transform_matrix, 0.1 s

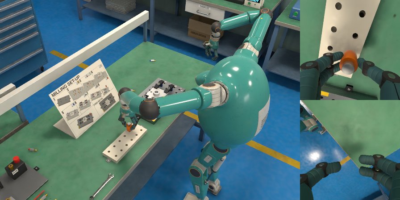R 284 -392 152, 1 1 -100, 82 -57 1, 30, tips 0 -24 130, 12 23 131, -12 23 130. L 403 393 66, -5 -1 -100, 97 23 -5, 24, tips 0 21 145, 12 -20 147, -12 -20 147. Base. Camera -365 1309 1311, 42 -62 -66, -82 -57 1
right matrix: 0.566 0.824 0.011 0.284 0.824 -0.566 0.005 -0.392 0.011 0.006 -1.000 0.152; gripper: 0.030; thumb: 0.000 -0.024 0.130; index: 0.012 0.023 0.131; middle: -0.012 0.023 0.130
left matrix: -0.234 0.971 -0.048 0.403 0.972 0.234 -0.012 0.393 0.000 -0.049 -0.999 0.066; gripper: 0.024; thumb: 0.000 0.021 0.145; index: 0.012 -0.020 0.147; middle: -0.012 -0.020 0.147
base: 0.000 0.000 0.000

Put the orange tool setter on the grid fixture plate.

right middle: -0.012 0.023 0.131
left matrix: -0.236 0.970 -0.049 0.403 0.972 0.236 -0.011 0.393 0.001 -0.050 -0.999 0.090; gripper: 0.009; thumb: 0.000 0.012 0.142; index: 0.012 -0.013 0.144; middle: -0.012 -0.012 0.145
